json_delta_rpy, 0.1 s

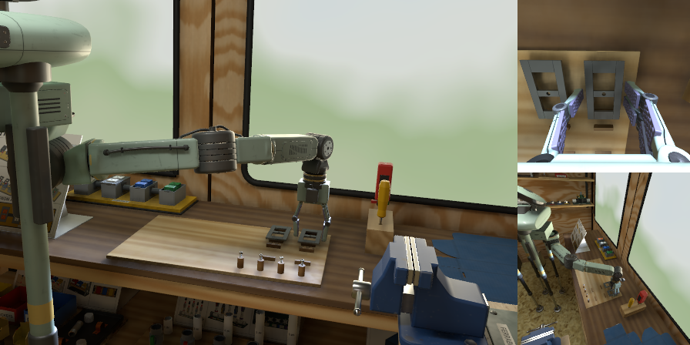R 789 -378 36, -1 0 -100, 33 -94 0, 67. Base. Camera -422 -911 529, 84 49 -24, 52 -86 4

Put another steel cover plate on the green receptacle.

{"arm": {"grip": 0.40}}
